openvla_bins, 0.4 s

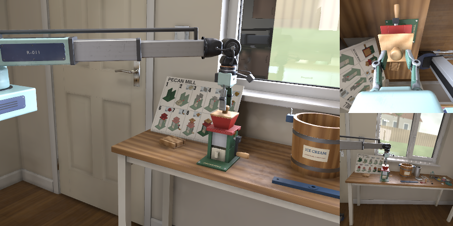R 220 -29 1310, -3 96 27, -51 22 -83, 46. Base. Camera 540, 3 -96 -26

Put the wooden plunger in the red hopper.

129 91 118 128 128 128 123 128 128 128
